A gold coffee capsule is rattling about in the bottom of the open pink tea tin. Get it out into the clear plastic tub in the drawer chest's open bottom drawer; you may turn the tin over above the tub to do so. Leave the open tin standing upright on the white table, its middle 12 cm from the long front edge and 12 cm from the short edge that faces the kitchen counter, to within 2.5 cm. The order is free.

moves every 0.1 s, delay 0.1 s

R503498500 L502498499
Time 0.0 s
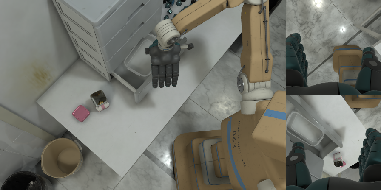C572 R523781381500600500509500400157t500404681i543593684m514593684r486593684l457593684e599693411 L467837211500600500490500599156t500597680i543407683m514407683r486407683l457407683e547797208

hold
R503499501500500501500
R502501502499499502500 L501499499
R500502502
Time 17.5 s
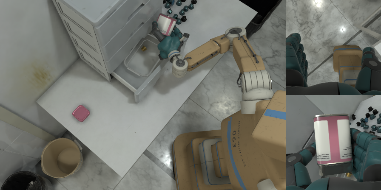C572 R527810445473523593571571503066t500451680i543543683m514543683r486543683l457543683e617797422 L467837211500600500490500599156t500597680i543407683m514407683r486407683l457407683e547797208

hold
hold
hold
hold
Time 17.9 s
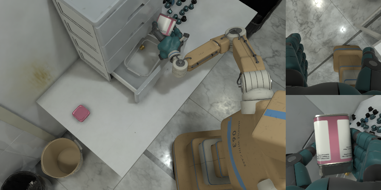C572 R527810445473523593571571503066t500451680i543543683m514543683r486543683l457543683e617797422 L467837211500600500490500599156t500597680i543407683m514407683r486407683l457407683e547797208

R498496492498499502500
R494494484496497504500
R490493477493495506500
R487494472491494507500
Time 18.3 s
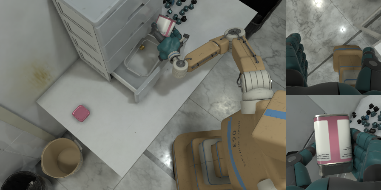C572 R525809442470525592569573503066t500451680i543543683m514543683r486543683l457543683e616798422 L467837211500600500490500599156t500597680i543407683m514407683r486407683l457407683e547797208

R482495467489493508500
R478496464487493509500
R476497463486493509500
R475499462486493508500i500494500r500493499
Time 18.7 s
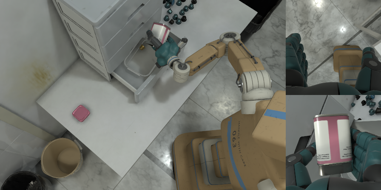C572 R517808428459535584560580496066t500451680i543543683m514543683r486543683l457543683e610804418 L467837211500600500490500599156t500597680i543407683m514407683r486407683l457407683e547797208

R475499462485493508500
R476499462484494508500
R476499461484494507500
R477499460484494506500
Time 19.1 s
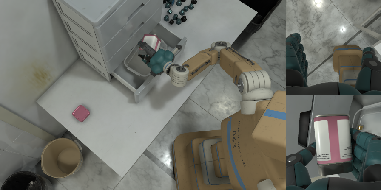C572 R506809411447547570551584482066t500451680i543543683m514543683r486543683l457543683e600812410 L467837211500600500490500599156t500597680i543407683m514407683r486407683l457407683e547797208

R478498459483495506500
R479498459483495506500
R480498458483495506500
R481498457483495505500
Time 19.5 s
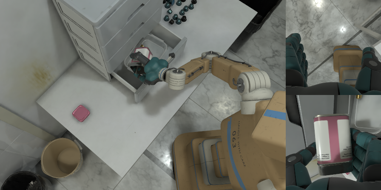C572 R496810393438558553545582464066t500451680i543543683m514543683r486543683l457543683e589818400 L467837211500600500490500599156t500597680i543407683m514407683r486407683l457407683e547797208

R482498456483495505500
R482499456482495505500
R484501456482495504500
R485503456483495503500
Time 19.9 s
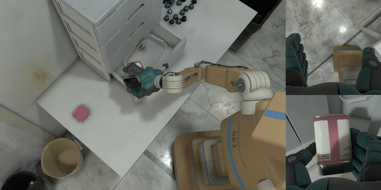C572 R487810373430564533542573447066t500451680i543543683m514543683r486543683l457543683e580823389 L467837211500600500490500599156t500597680i543407683m514407683r486407683l457407683e547797208

R485506456483495503500
R486509457482496503500
R487513458481496503500
R488516459482496503500
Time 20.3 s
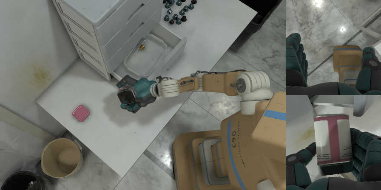C572 R480813354427567511543559432066t500451680i543543683m514543683r486543683l457543683e577828376 L467837211500600500490500599156t500597680i543407683m514407683r486407683l457407683e547797208

R489520460482496502500
R490523460482496502500
R491527461482496502500
R492529463482497502500
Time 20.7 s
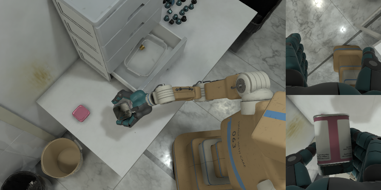C572 R475822335425565490545540420066t500451680i543543683m514543683r486543683l457543683e582834364 L467837211500600500490500599156t500597680i543407683m514407683r486407683l457407683e547797208

R493531464481497501500
R494533465481498501500
R495533467483498501500
R497533470484498501500
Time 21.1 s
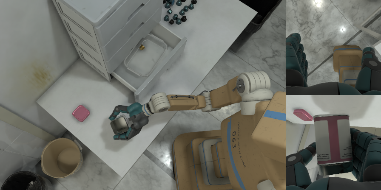C572 R471835318424558470547517414066t500451680i543543683m514543683r486543683l457543683e591838353 L467837210500600500490500599156t500597680i543407683m514407683r486407683l457407683e547797208

R498530476486499501500
R499527481488500500500
R500523486491500500500
R501519490493500500500
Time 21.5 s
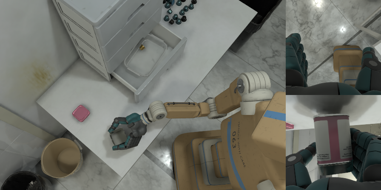C572 R469848306424550458548499412066t500451680i543543683m514543683r486543683l457543683e598840345 L467837210500600500490500599156t500597680i543407683m514407683r486407683l457407683e547797208

R501513494495500500500
R501508497
hold
R502503501500500499500
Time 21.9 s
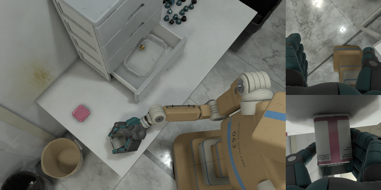C572 R469854303424546454548493413066t500451680i543543683m514543683r486543683l457543683e600840344 L467837210500600500490500599156t500597680i543407683m514407683r486407683l457407683e547797208

R502503501
hold
Rt500510499i500496500m500494499r500495499l500495499
R502502501t500503500i500499500m500498500r500498500l500498500
R502501501t500499500i500501500m500501500r500501500l500501500
R502500501t500499500i500502500m500502500r500502500l500502500
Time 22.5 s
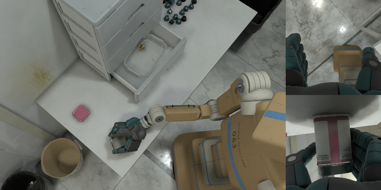C572 R469854303424546454548492413067t500450680i543543683m514543683r486543683l457543683e600840344 L467837210500600500490500599156t500597680i543407683m514407683r486407683l457407683e547797208

Rt500499500i500502500m500503500r500502500l500502500
R502498501t500498500i500503500m500503500r500503500l500503500
Rt500495500i500507500m500508500r500507500l500507500
R503497501t500488500i500512500m500514500r500512500l500512500
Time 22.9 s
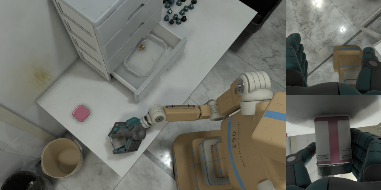C572 R469854303424547454548492413071t500448680i543545683m514545683r486545683l457545683e600840344 L467837210500600500490500599156t500597680i543407683m514407683r486407683l457407683e547797208

R505497502t500484500i500516500m500517500r500516500l500516500
R509494505t500481500i500518500m500518500r500518500l500518500
R514490508t500486500i500514500m500514500r500514500l500514500
R521486511t500492500
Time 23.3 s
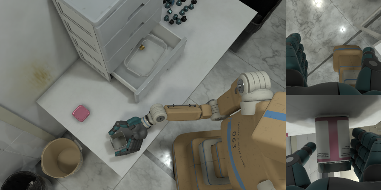C572 R471853304424547455548492412100t500436681i543561684m514561684r486561684l457561684e601840344 L467837210500600500490500599156t500597680i543407683m514407683r486407683l457407683e547797208

R528483515
R534479518
R538477521500499500500
R537477520
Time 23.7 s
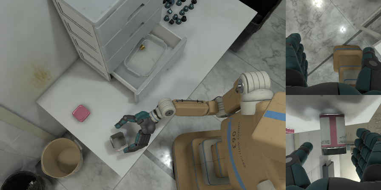C572 R482846310424547455547492412115t500429681i543569684m514569684r486569684l457569684e610841349 L467837210500600500490500599156t500597680i543407683m514407683r486407683l457407683e547797208

R535479519
R529483515
R523486512
R515490508
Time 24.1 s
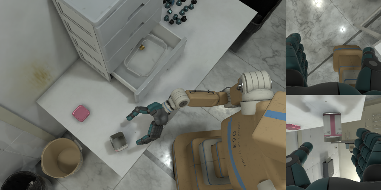C572 R496837319424547454548492413115t500428681i543569684m514569684r486569684l457569684e621839361 L467837210500600500490500599156t500597680i543407683m514407683r486407683l457407683e547797208

R510493505
R505496503
hold
R501498500
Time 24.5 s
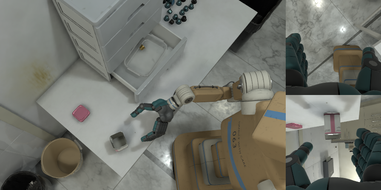C572 R501835322424547454548492413115t500428681i543569684m514569684r486569684l457569684e625838367 L467837211500600500490500599156t500597680i543407683m514407683r486407683l457407683e547797208

hold
hold
hold
hold
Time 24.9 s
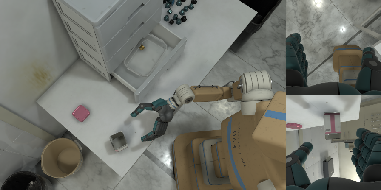C572 R501834322424547454548492413115t500428681i543569684m514569684r486569684l457569684e625838367 L467837210500600500490500599156t500597680i543407683m514407683r486407683l457407683e547797208

hold
hold
hold
